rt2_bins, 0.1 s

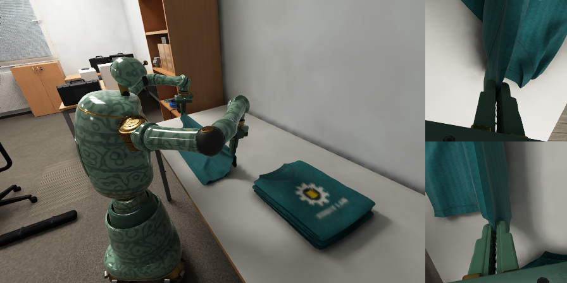R 489 -319 124, -19 0 -98, 98 1 -19, 4. L 486 304 126, -18 0 -98, -98 0 18, 4. Base. Camera 59 -1014 623, 38 79 -48, 88 -47 -9

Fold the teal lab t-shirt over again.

0 130 128 125 128 128 128 255 130 128 124 128 130 128 252 128 128 128
